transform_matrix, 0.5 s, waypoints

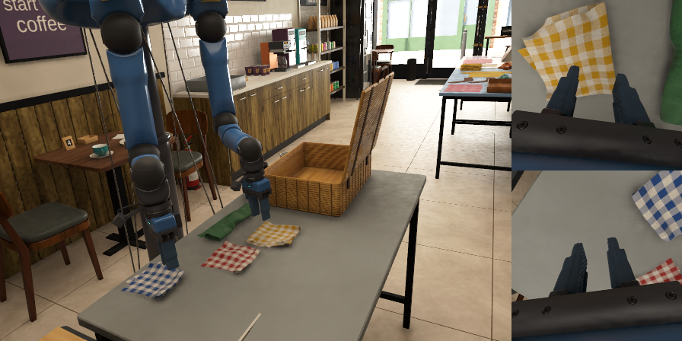R 379 -468 937, 13 -5 -99, -85 50 -14, 29. L 397 -56 873, 9 1 -100, -92 37 -8, 44. Base. Camera 996 -1052 1451, -49 80 -34, 87 49 -7
right matrix: -0.504 -0.853 0.135 0.379 -0.863 0.503 -0.048 -0.468 -0.027 -0.140 -0.990 0.937; gripper: 0.029
left matrix: -0.372 -0.923 0.092 0.397 -0.927 0.374 0.006 -0.056 -0.040 -0.083 -0.996 0.873; gripper: 0.044
base: 0.000 0.000 0.000

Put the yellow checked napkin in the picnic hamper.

right matrix: -0.504 -0.853 0.134 0.379 -0.863 0.503 -0.048 -0.467 -0.027 -0.140 -0.990 0.937
left matrix: -0.002 -0.997 0.072 0.392 -1.000 0.002 0.001 -0.061 -0.001 -0.072 -0.997 0.862
